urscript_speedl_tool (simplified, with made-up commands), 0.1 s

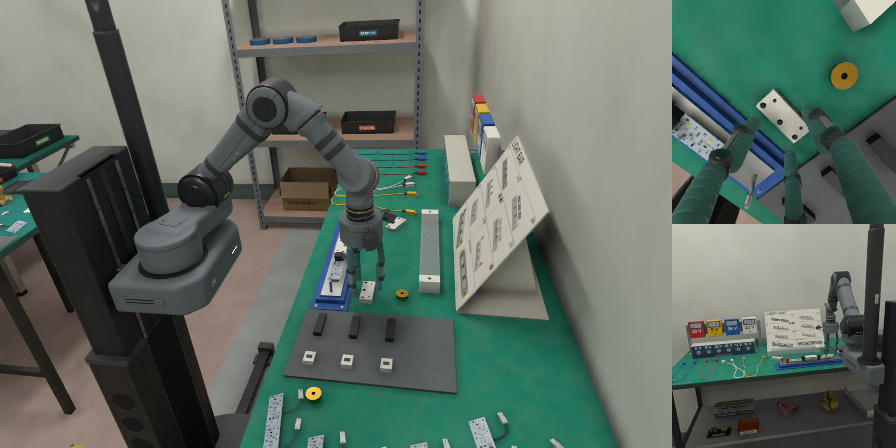R 23 696 909, 0 100 1, 98 0 -19, 60. Base. Camera 734, -3 50 87, 100 7 0

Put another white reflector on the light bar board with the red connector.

speedl(in_tool([0.005, 0.004, 0.025, 0.00, 0.00, 0.00]), a=5)
rq_move(136)
set_base([0.000, 0.000, 0.00])
